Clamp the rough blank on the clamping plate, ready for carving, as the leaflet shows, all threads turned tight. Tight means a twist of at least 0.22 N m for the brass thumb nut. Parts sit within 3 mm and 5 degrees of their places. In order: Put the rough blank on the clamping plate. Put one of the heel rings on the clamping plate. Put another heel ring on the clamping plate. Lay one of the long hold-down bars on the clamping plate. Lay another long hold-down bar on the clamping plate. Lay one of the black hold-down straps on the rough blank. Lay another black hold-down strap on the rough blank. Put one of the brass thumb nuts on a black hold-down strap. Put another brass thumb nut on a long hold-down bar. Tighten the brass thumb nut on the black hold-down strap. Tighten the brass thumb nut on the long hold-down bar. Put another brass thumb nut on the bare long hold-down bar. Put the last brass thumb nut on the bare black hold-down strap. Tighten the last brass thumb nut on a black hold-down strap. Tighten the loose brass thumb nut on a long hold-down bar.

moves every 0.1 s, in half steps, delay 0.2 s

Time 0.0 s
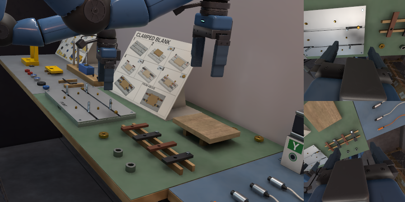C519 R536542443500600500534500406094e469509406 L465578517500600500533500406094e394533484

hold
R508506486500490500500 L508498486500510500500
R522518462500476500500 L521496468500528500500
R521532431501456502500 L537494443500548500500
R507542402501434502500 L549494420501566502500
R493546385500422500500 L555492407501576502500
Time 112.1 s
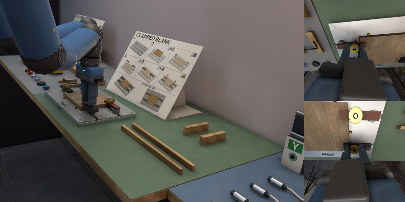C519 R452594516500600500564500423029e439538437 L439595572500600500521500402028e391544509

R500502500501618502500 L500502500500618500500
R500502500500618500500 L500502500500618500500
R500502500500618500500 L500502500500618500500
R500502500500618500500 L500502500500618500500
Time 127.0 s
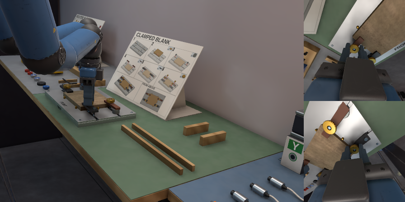C519 R452595516500600500491500400029e439539437 L440595572500600500446500416029e391544509

R500500500500618500500 L498500501501616502500
R500500500500618500500 L498500501500616500500
R500500500501610502510 L498500501500610500511
R500500500501568502500 L498500501500568500500
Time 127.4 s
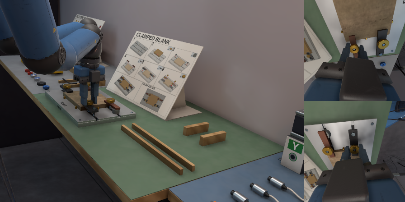C519 R452595516500600500411500455029e439538437 L440596572500600500400500501028e391544509

L498500501500524500500
hold
R499500498500500500500
L502498499
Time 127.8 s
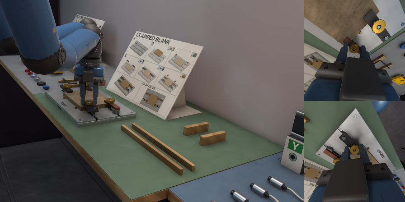C519 R452595516500600500400500494039e439539437 L439596572500600500409500542039e391544509

hold
hold
hold
R500500500500450500500 L500500500500450500500
R500500500500400500500 L500500500500400500500
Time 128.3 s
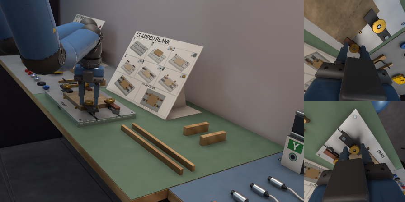C519 R452595516500600500400500494039e439539437 L440595572500600500409500541039e391544509

R500500500500384500500 L500500500500384500500
R500498500500384500500 L499500498500384500500
R500498500500382500500 L499500498500382500500
R500500500500382500500 L500498500500382500500
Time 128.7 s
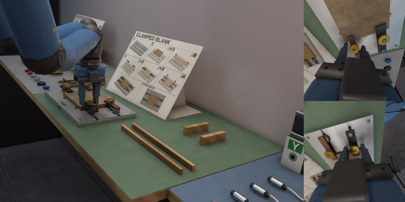C519 R452595516500600500420500439039e439539437 L440596572500600500401500483040e391544509

R500500500500382500500 L500498500500382500500
R500498500502382499500 L500498500500382500500
R500498500502382499500 L500500500500382500500
R499500498500382500500 L500500500500382500500
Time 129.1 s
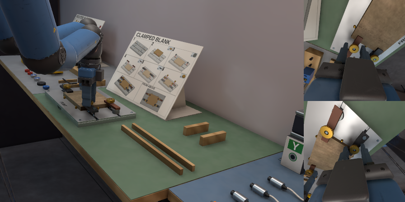C519 R452595516500600500498500400039e439538437 L440595572500600500451500413040e391544509

R499500498500382500500 L500500500498382501500
R500500500500382500500 L500500500498382501500
R500500500500382500500 L500498500500382500500
R500500500500382500500 L499500498500382500500
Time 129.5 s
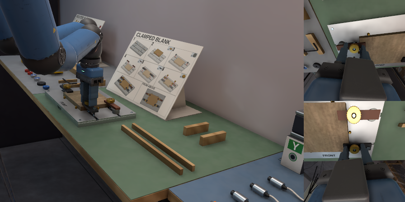C519 R452595516500600500577500436039e439539437 L440596572500600500538500408040e391544509

R500500500502384499500 L499500498500384500500
R500498500502384499500 L500500500500384500500
R500498500499382498500 L500498500500382500500
R500500500499382498500 L500498500500382500500
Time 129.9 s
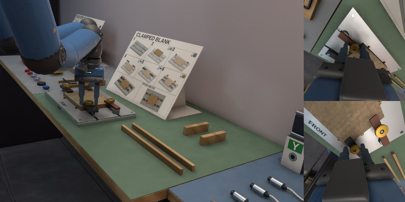C519 R452595516500600501595500531039e439539437 L440596572500600500599500483040e391544509

R500500500500382500500 L500500500500382500500
R500500500500382500500 L500500500500382500500
R500500500500382500500 L499500498500382500500
R499498498502382499500 L499498498500384500500
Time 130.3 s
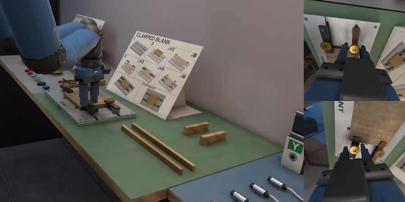C519 R452595516500600500535500594039e439538437 L440596572500600500574500567040e391544509

R499498498502382499500 L500498500500382500500
R499500498500382500500 L500500500500382500500
R500500500500384500500 L500500500500382500500
R500500500500392500461 L500500500500390500461
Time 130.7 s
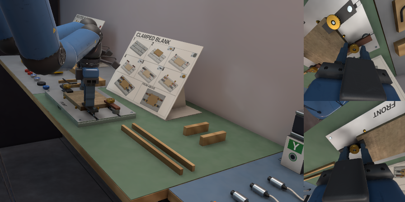C519 R452595516500600500458500591039e439539437 L440595572500600500505500600040e391544509

R500500500500432500500 L500500500500432500500
R500500500500476500500
hold
hold
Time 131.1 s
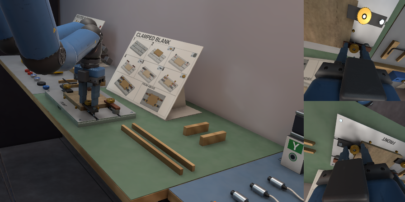C519 R452595516500600500408500540039e439539437 L440596572500600500437500578039e391544509

hold
hold
hold
R500498500500550500500 L500498500500548500500
R500498500500600500500 L500498500500598500500
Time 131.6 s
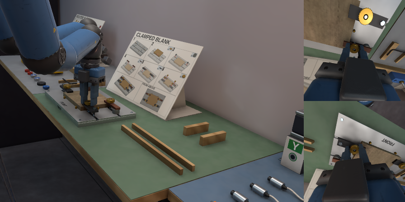C519 R452595516500600500408500538028e439539437 L440596572500600500436501577029e391544509

R500498500500616500500 L500498500500616500500
R500498500500616500500 L500498500502618499500
R500498500500618500500 L500498500502618499500
R500498500500618500500 L499498498500618500500
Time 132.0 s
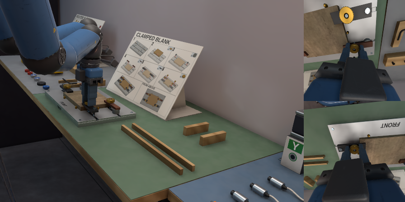C519 R452595516500600500444500583028e439539437 L440596572500600499489501599029e391544509

R500498500500618500500 L499498498500618500500
R500498500500618500500 L499498498500618500500
R500498500500618500500 L499498498500618500500
R500498500501618502500 L499498498500618500500
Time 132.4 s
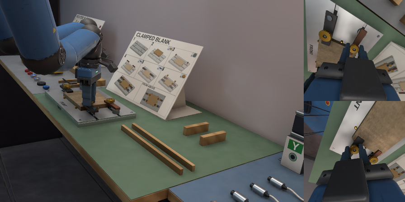C519 R452595516500600500530500595028e439539437 L440596572500600500571500570029e391544509

R500498500501618502500 L499498498502618499500
R500498500500620500500 L499498498502620499500
R500498500500618500500 L499498498500618500500
R500498500501618502500 L499498498500618500500
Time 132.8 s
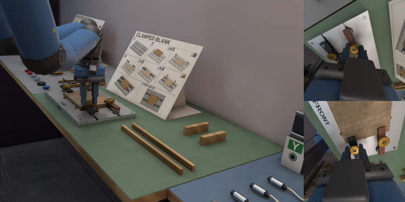C519 R452595516500600500593499535028e439539437 L440596572500600500599500488029e391544509

R500498500501618502500 L497498499500618500500
R500500500501618502500 L497498499500618500500
R500500500501616502500 L500498500500616500500
R500500500501618502500 L500498500501618502500
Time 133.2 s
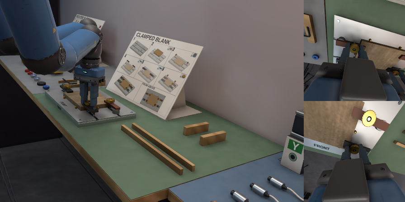C519 R452595516501600500580500439028e439539437 L440596572501600500542500409029e391544509

R500500500501618502500 L500498500501618502500
R500500500501618502500 L500498500500618500500
R500500500500618500500 L499498498500618500500
R500500500500618500500 L499498498500618500500
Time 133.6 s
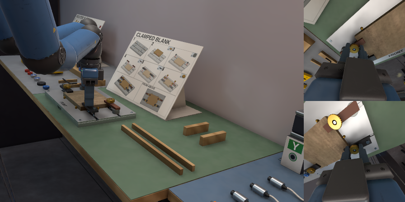C519 R452595516500600500503500400028e439538437 L440596572500600500456500410028e391544509

R500500500500618500500 L499498498500618500500
R500500500500618500500 L499498498500618500500
R500500500500618500500 L499500498500618500500
R500500500500610500511 L499498498500610500511
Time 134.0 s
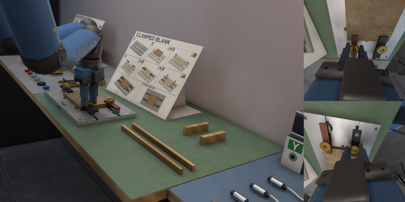C519 R452596516500600500431500427028e439539437 L440596572500600500405500468028e391544509

R500500500500568500500 L499498498500568500500
R500498500500524500500 L499498498500524500500
hold
L500500500
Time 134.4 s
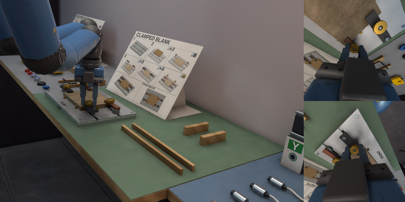C519 R452596516500600500400500494039e439539437 L440596572500600500409500541040e391544509

hold
hold
R499500498500450500500 L500500500500450500500
R499500498500400500500 L500500500500400500500
R500500500500384500500 L500498500500384500500
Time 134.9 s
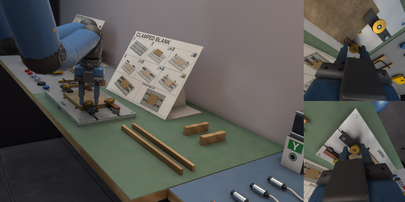C519 R452595516500600500400500495039e439538437 L440596572500600500409500542039e391544509

R500500500500382500500 L500498500500382500500
R500500500500382500500 L500500500500382500500
R500500500500382500500 L500500500500382500500
R500498500500382500500 L499500498500382500500
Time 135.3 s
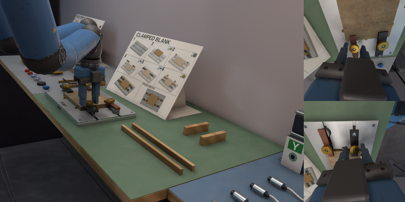C519 R452595516500600500436500423039e439538437 L440596572500600500408500462039e391544509

R500498500500382500500 L499498498500382500500
R499500498500382500500 L500498500500384500500
R499500498500382500500 L500500500500384500500
R500500500500384500500 L500500500500382500500
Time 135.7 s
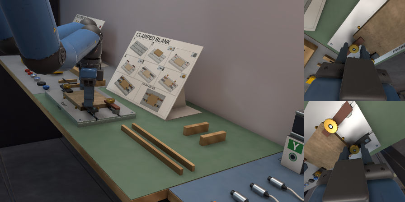C519 R452595516500600500531500405039e439538437 L440596572500600500483500401039e391544509

R500500500500384500500 L500500500500382500500
R500498500500382500500 L500500500500382500500
R500498500500382500500 L500498500500382500500
R500500500500382500500 L500498500500382500500
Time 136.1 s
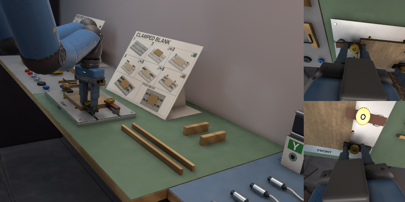C519 R452596516500600500594500465039e439539437 L440596572500600500566500425039e391544509

R500500500500382500500 L500500500500382500500
R500498500500382500500 L499500498500382500500
R500498500500382500500 L499498498500382500500
R500500500502382499500 L500500500500382500500
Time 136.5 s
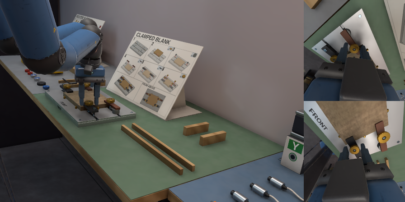C519 R452595516500600500586500551039e439538437 L440596572500600500600500506039e391544509

R499500498502390499461 L500500500500392500461
R499500498500432500500 L500498500500434500500
L500498500499476498500
hold
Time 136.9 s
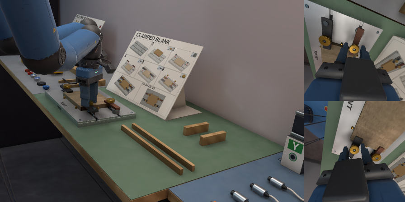C519 R452595516500600500520500598039e439539437 L440596572500600500564500577039e392544509

R500500500500500500500
hold
hold
hold
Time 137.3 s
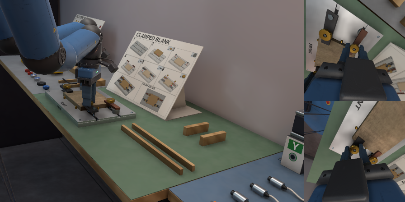C519 R452596516500600500516500599029e439539437 L440596572500600499560500580029e391544509

R500500500500544500500 L499500498500544500500
R500500500500588500500 L499500498500588500500
R500500500500602500500 L499500498500602500500
R500500500500602500500 L499500498502602499500
R500500500500602500500 L499500498502602499500
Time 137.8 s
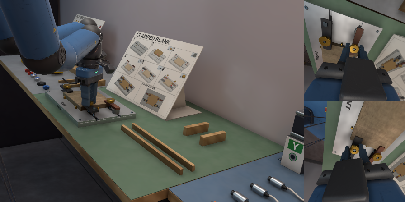C519 R452596516500600500547500588029e439539437 L440596572500600499583500556029e391544509

R500500500500600500500 L499500498500600500500
R500500500500586500500 L499500498500586500500
R500500500500572500500 L499500498500572500500
R500500500500568500500 L499500498500568500500
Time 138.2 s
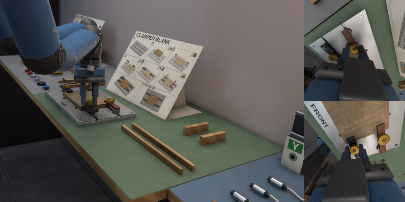C519 R452596516500600500597500522029e439539437 L440596572500600500597500474029e391544509

R500500500500566500500 L499500498500566500500
R500500500501564502500 L497500499500564500500
R500500500501564502500 L497500499500564500500
R500500500500566500500 L499500498500566500500
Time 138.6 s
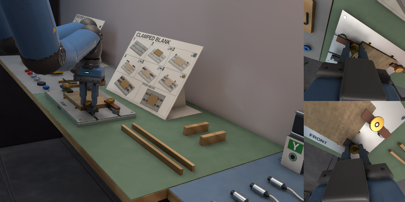C519 R452596516501600500597499477029e439539437 L440596572500600500576500434029e391544509

R500500500500562500500 L499500498500562500500
R500498500500538500500 L499500498500538500500
hold
hold
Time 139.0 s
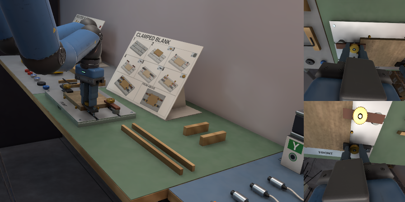C519 R452596516501600500574500432029e439539437 L440596572500600500534500406029e391544509

R500498500501524502500 L497500499500524500500
R500498500501546502500 L497500499500546500500
R500500500500552500500 L498500501500552500500
R499500498500552500500 L500500500500552500500
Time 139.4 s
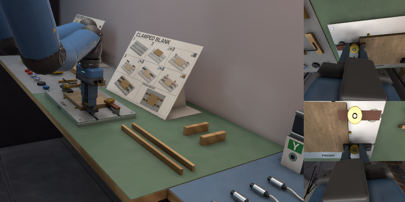C519 R452596516500600500563500423029e439539437 L440596572500600500520500402029e391544508

R497500499500550500500 L500500500500552500500
R497500499500552500500 L502500499500552500500
R500500500500554500500 L502500499500552500500
R500500500500554500500 L500500500500554500500
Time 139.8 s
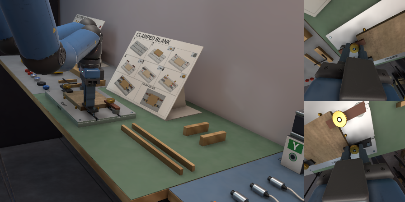C519 R452596516500600500530500405028e439539437 L439596572500600500482500402029e391544509

R500500500500554500500 L499500498500554500500
R500500500501550502500 L500500500500550500500
R500498500501532502500 L500500500500532500500
R500498500500512500500
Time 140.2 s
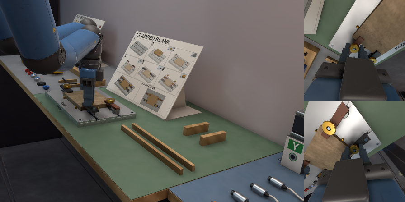C519 R452596516501600500496500400030e439539437 L439596572500600500450500413030e391544509

hold
hold
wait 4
R500498500500518500500 L499500498500518500500
R500498500500534500500 L499500498500534500500
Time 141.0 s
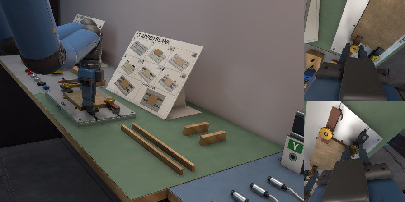C519 R452596516500600500482500402029e439539437 L440596572500600500439500421029e391544509

R500498500500538500500 L499500498500540500500
R498498501500540500500 L499500498500540500500
R498498501500542500500 L499500498500542500500
R500498500500540500500 L499500498500540500500
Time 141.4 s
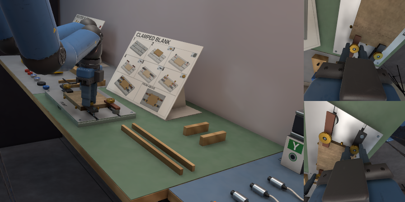C519 R452596516500600500464500407029e439539437 L439596573500600500425500434029e391544509

R500498500500526500500 L499500498500526500500
hold
hold
R500498500502500499515 L499498498500502500515
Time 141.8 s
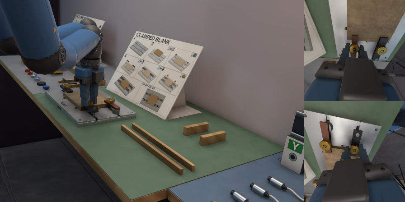C519 R452596516500600500441500419029e439538437 L440596572500600500411500455029e391544509

hold
hold
hold
hold
hold
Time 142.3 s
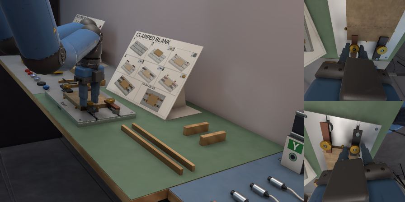C519 R452595516500600500441500419044e439539437 L439596572500600500410500456043e391544509

hold
hold
hold
R500500500 L500500500
hold
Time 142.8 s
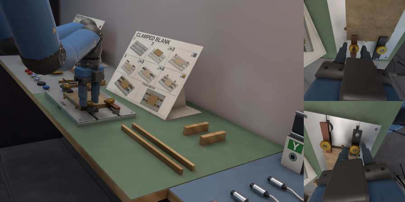C519 R452595516500600500441501419044e439539437 L439596572500600500410500456044e391544509

R500500500
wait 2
R500484500 L500484500
R499468498 L498466501
R499452487 L489450504
R498446471 L476444507
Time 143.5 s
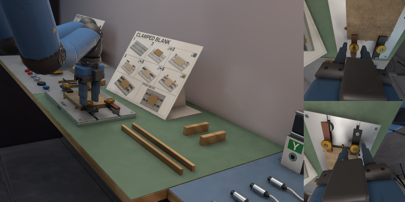C519 R452592516500600501441501419044e439539437 L439592573501600500410501456044e391544509

R497456454 L457454513
R496474440 L442472519
R497488437 L442486519
R497496446 L452494516
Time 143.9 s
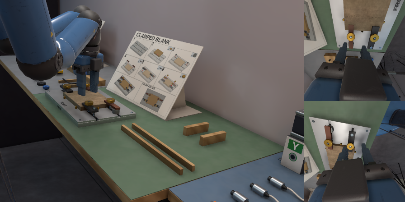C519 R452583508500600501441501419044e438541432 L432583575501600500410501456044e390544510

R497500463 L463500512
R498500476498500501500 L475502509
R500500488 L489500504
hold
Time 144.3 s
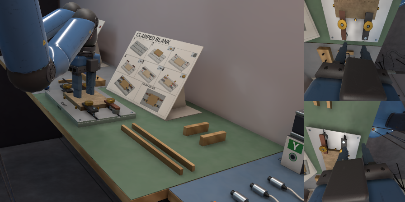C519 R451582498500600501441501419044e437545422 L423582578501600500410501456044e386545510

hold
hold
hold
hold
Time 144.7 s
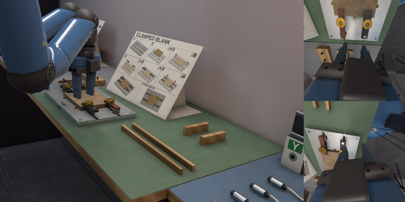C519 R451582497500600500441500419044e437545421 L422582578500600500410500456044e386545510

hold
hold
hold
hold
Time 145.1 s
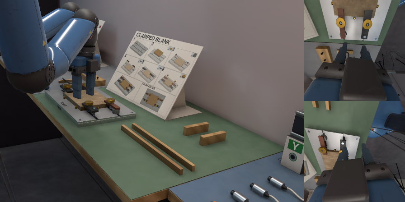C519 R451582497500600500441500419044e437545421 L422582578500600500410500456044e386545510

hold
hold
hold
hold
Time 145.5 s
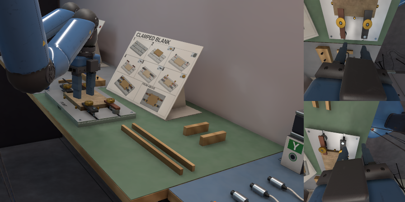C519 R451582497500600500441500419044e437545421 L422582578500600500410500456044e386545510

done
